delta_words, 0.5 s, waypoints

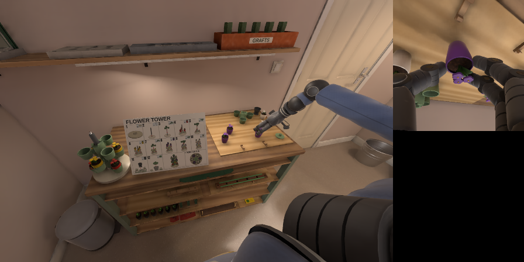R 414 564 697, -36 88 30, -77 -10 -63, 34, tips 0 -30 176, 15 31 178, -15 23 176. Base. Head -25 39. Camera 648, 0 63 77, 100 1 0

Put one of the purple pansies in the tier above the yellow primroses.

R left 95 up 47 near 44 tipnear 2 tipright 2 close 14t500503499i500494499m500503501 B500500500 E501500
